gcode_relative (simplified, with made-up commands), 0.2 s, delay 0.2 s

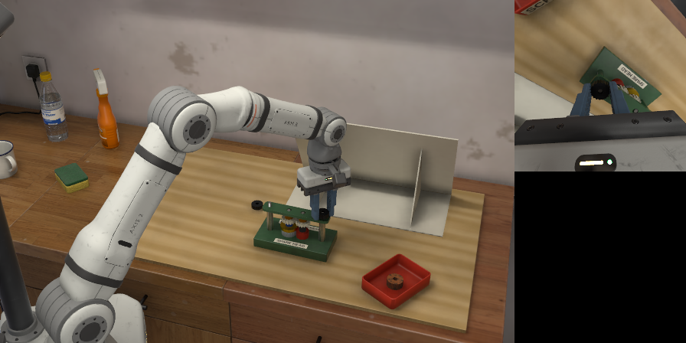R 598 270 120, 0 0 -100, -98 -18 0, 27. Base. Camera 230 -961 1077, 15 82 -55, 98 -19 -2

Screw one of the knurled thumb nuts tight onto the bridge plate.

G91 G1 X0.0 Y0.0 Z0.0 A0.0 B0.0 C0.0 S38.4
